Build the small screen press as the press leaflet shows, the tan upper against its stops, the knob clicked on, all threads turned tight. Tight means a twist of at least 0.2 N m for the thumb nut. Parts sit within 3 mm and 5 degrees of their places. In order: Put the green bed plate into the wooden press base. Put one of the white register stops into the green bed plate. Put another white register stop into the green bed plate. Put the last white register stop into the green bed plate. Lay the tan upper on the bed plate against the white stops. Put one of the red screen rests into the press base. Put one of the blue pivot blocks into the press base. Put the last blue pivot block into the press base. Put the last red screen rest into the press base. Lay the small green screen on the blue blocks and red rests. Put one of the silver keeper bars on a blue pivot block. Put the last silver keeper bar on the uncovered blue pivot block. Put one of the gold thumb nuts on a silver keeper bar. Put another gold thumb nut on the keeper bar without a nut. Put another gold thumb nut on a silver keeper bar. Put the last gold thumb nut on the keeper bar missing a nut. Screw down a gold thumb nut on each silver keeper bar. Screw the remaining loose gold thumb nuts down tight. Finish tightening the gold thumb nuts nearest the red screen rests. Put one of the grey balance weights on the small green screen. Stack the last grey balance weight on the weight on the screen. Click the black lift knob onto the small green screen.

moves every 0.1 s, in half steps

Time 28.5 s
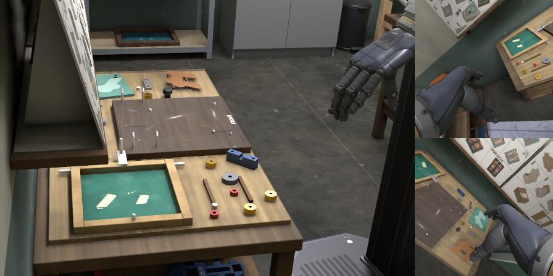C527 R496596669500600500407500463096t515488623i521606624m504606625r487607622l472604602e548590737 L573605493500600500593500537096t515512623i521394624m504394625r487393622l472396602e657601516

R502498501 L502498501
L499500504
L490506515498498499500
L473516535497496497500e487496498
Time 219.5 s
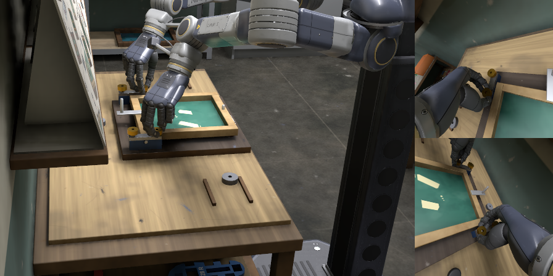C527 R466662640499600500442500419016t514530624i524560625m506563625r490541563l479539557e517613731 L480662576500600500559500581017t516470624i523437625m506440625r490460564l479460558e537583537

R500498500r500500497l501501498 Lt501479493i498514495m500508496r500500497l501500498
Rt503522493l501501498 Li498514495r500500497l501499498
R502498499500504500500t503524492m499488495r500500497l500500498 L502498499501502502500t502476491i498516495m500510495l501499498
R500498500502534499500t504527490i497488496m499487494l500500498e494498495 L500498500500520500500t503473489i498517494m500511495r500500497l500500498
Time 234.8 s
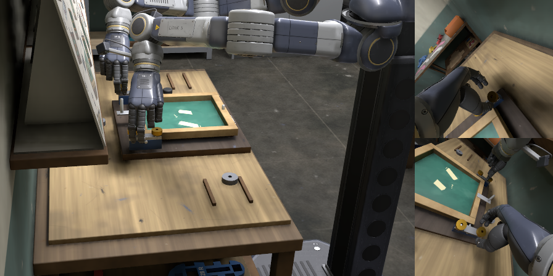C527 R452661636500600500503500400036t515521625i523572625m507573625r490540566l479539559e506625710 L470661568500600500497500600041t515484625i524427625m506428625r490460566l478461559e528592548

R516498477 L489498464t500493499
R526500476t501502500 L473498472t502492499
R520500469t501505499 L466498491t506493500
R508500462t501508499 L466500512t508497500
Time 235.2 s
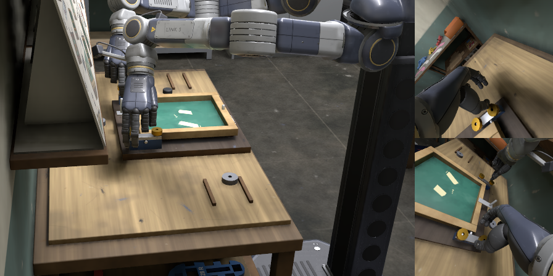C527 R456661632500600501503501400043t516515625i523572625m507573625r490540566l479539559e506626709 L466661563500600500497500600031t510474623i524427625m506428625r490460566l478461559e528592548

R490498465t499510499 L479502529t508501501
R472498477t497510499e485482469 L494502537t506505501
R466498497t495506499 L514502535t503509502
R471498515t497501499 L529502527t499511502
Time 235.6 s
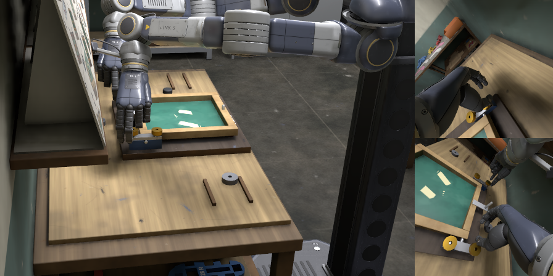C527 R451661626500600500503500400031t516527624i523572625m507573625r490540566l479539559e504624703 L463661568500600500497500600027t522470623i524427625m506428625r490460566l478461559e526594553

R485498527t498496500 L538500510t495512502
R501498533t499495501 L541500492t493511502e512490476
R518498532t500492502 L532500474t489504500
R531498522t503491502 L512498463t490497500
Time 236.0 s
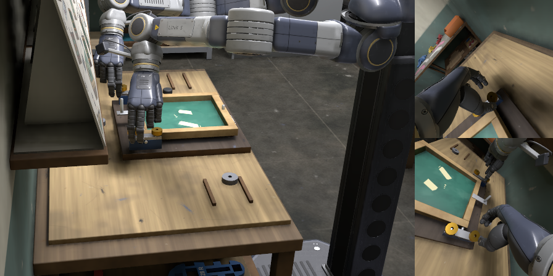C527 R450661633500600500503500400032t510525624i523572625m507573625r490540566l479539559e505624706 L470661568500600500497500600047t520489625i524427625m506428625r490460566l478461559e528592548

R538500503t505493501 L491498463t491492499
R537500485t508498500 L475498472t496488499
R525500470t508502500 L468498489t502486499
R507500460t505505500 L466498506t510487500
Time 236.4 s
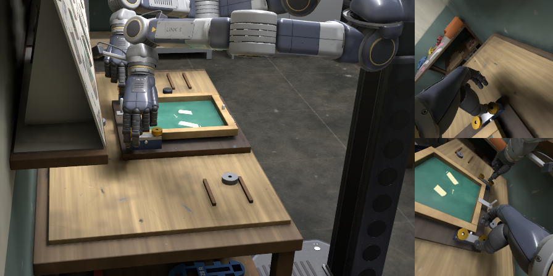C527 R456661632500600500503500400042t517515625i523572625m507573625r490540566l479539559e506626709 L467661564501600500497500600039t501481623i524427625m506428625r490460566l478461559e528593548

R488502466t502506500 L474500524t512491500
R473502479t499505500e482482466 L485500535t513498501
R468500499t496504499 L509502539t512506502
R471498517t495501499 L528502533t509513503
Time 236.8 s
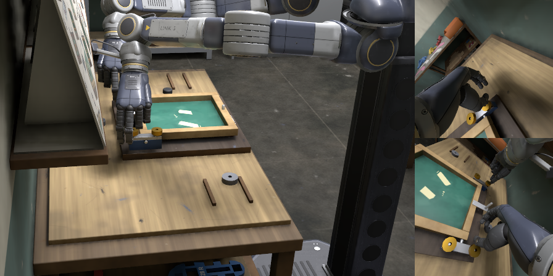C527 R451661626500600500503500400033t520524624i523572625m507573625r490540566l479539559e504624703 L464661567500600499497501600018t516460620i524427625m506428625r490460566l478461559e526594552

R482498532t494498500 L539500518t505520505e507490488
R499498538 L537502504t499526506
R517498537t498495501 L529502492t495530506
R533500526t500494501 L516504483t489532505
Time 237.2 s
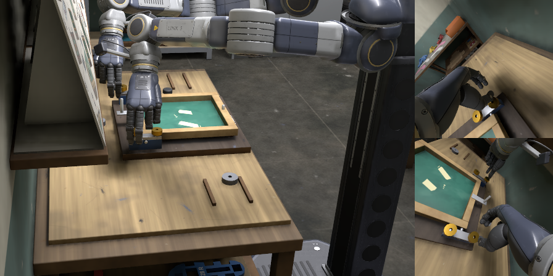C527 R449661632500600500503500400031t510526623i523572625m507573625r490540566l479539559e505624706 L469660566499600499496501600023t528465621i524427625m506428625r490460566l478461559e529591547

R540500507t504493501 L497504484t487531503
R540500488t509496501 L481506491t485527501
R528500473t511502501 L473508508t487523500
R512500463t509507500e487492477 L471508523t490520500
